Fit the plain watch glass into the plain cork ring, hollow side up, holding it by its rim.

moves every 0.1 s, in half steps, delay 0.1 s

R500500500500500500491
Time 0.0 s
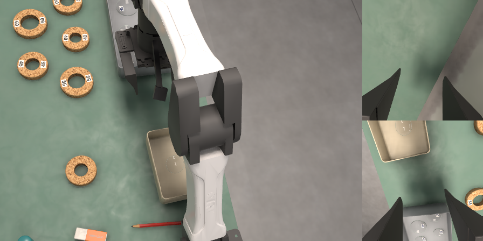C565 R510698355499600498404499472075 L369702313502600499404502471075

R508504489502500500500
R516512470506502501489
R530526440510504503500
R545532409514506504496
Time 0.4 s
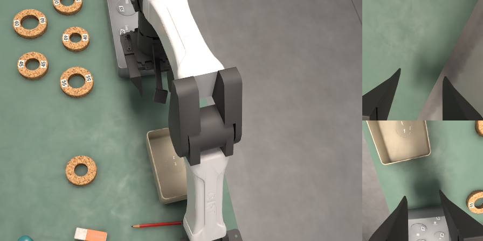C565 R510700353500600496404499472057 L370702313502600499404502471075

R554532396520508505500
R561536393520508503500
R556538403516508500500
R548538416510508497500
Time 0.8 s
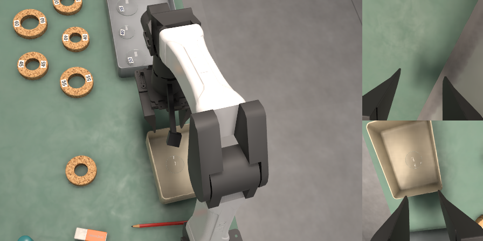C565 R518705335499600498403499475053 L370702313502600499404502471075

R534530442
R522520471
hold
hold
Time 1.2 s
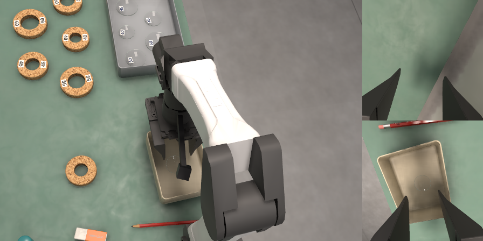C565 R523709324500600498403500476053 L370702313502600499404502471075

R507506511508502501500
R506520517516502502500
R505538523522502505500
R502554512521500507500
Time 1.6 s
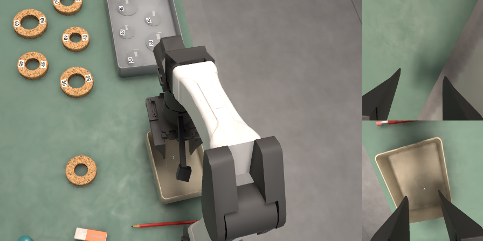C565 R523710325500600501403500477053 L370702313502600499404502471075

R501562504517498508500
R502560498509496507500
R503552496503496506500
R500536500
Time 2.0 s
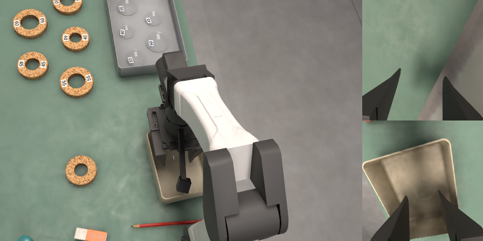C565 R524719323498600504403499477053 L370702313502600499404502471075

R499524504501498504500
hold
hold
R496514501500496502500
